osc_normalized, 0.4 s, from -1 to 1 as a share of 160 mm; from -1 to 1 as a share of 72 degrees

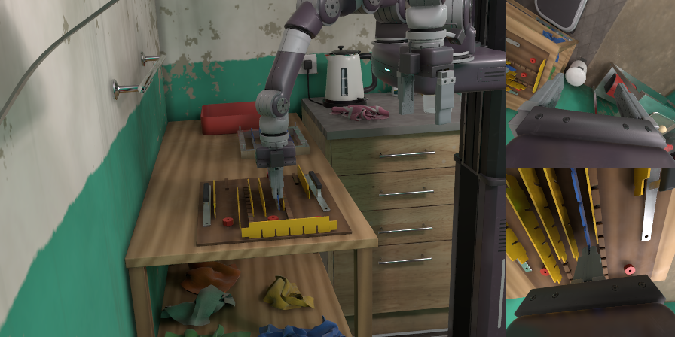R 443 119 66, 0 0 -100, -100 -1 0, 2. L 187 434 317, -1 0 -100, -35 94 0, 94. Base. Camera 560 1507 571, -4 -95 -30, -100 6 -6

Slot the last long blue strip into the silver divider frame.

[-0.020, -0.162, 0.330, 0.000, 0.000, 0.000, 1.00, 0.000, 0.000, 0.000, 0.000, 0.000, 0.000, -1.00, 0.000, 0.000, 0.000]
